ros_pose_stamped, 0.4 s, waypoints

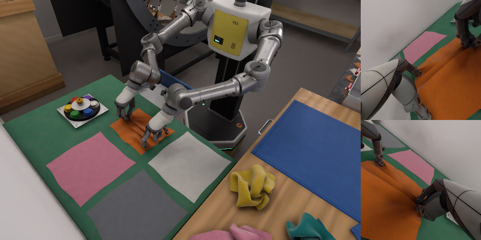R 836 -72 837, 3 0 -100, 100 -1 3, 0, tips 19 51 130, 27 63 136, 6 59 133, -11 45 63. L 837 122 837, 1 0 -100, -99 10 -1, 104, tips 9 8 133, 26 -111 135, 7 -113 135, -11 -43 71. Base. Camera 1261 582 1593, -55 -43 -71, -65 75 6
right_pose: {position: {x: 0.8362, y: -0.0718, z: 0.8373}, orientation: {x: 0.711, y: 0.703, z: 0.013, w: 0.012}}
right_gripper: {position: 0.0000}
right_thumb: {thumb_x: 0.0190, thumb_y: 0.0513, thumb_z: 0.1303}
right_index: {index_x: 0.0275, index_y: 0.0633, index_z: 0.1356}
right_middle: {middle_x: 0.0062, middle_y: 0.0589, middle_z: 0.1333}
right_ring: {ring_x: -0.0106, ring_y: 0.0455, ring_z: 0.0633}
left_pose: {position: {x: 0.8365, y: 0.1221, z: 0.8370}, orientation: {x: -0.670, y: 0.742, z: -0.002, w: 0.002}}
left_gripper: {position: 0.1037}
left_thumb: {thumb_x: 0.0090, thumb_y: 0.0083, thumb_z: 0.1333}
left_index: {index_x: 0.0261, index_y: -0.1109, index_z: 0.1354}
left_middle: {middle_x: 0.0070, middle_y: -0.1129, middle_z: 0.1350}
left_ring: {ring_x: -0.0107, ring_y: -0.0434, ring_z: 0.0715}
base: {forward: 0.0000, left: 0.0000, turn_left: 0.000}

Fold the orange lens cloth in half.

right_pose: {position: {x: 0.8359, y: -0.0719, z: 0.8388}, orientation: {x: 0.710, y: 0.703, z: 0.013, w: 0.012}}
right_gripper: {position: 0.0322}
right_thumb: {thumb_x: 0.0145, thumb_y: 0.0267, thumb_z: 0.1340}
right_index: {index_x: 0.0259, index_y: 0.0746, index_z: 0.1355}
right_middle: {middle_x: 0.0072, middle_y: 0.0749, middle_z: 0.1354}
right_ring: {ring_x: -0.0106, ring_y: 0.0430, ring_z: 0.0706}
left_pose: {position: {x: 0.8361, y: 0.1221, z: 0.8569}, orientation: {x: -0.670, y: 0.742, z: -0.001, w: 0.001}}
left_gripper: {position: 0.1029}
left_thumb: {thumb_x: 0.0093, thumb_y: 0.0091, thumb_z: 0.1330}
left_index: {index_x: 0.0260, index_y: -0.1109, index_z: 0.1355}
left_middle: {middle_x: 0.0070, middle_y: -0.1111, middle_z: 0.1352}
left_ring: {ring_x: -0.0107, ring_y: -0.0434, ring_z: 0.0707}
base: {forward: -0.0002, left: 0.0000, turn_left: 0.000}
